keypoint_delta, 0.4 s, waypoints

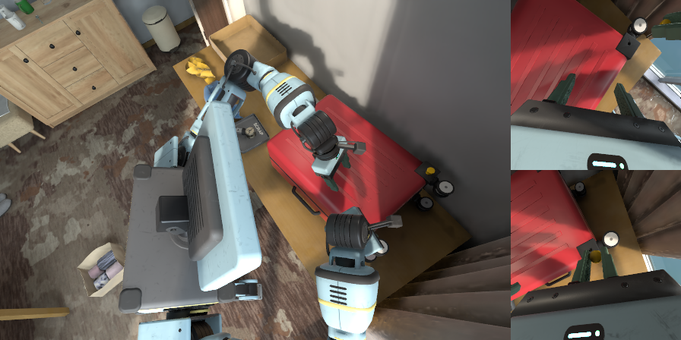R 178 775 167, 42 89 17, 38 0 -93, 19. L 120 754 328, 33 92 -20, -53 1 -85, 72. Base. Camera 1068, -16 89 43, 98 17 0

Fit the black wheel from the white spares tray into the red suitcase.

R506530524509500483495500519 L478482536509501505494501514 B500500500
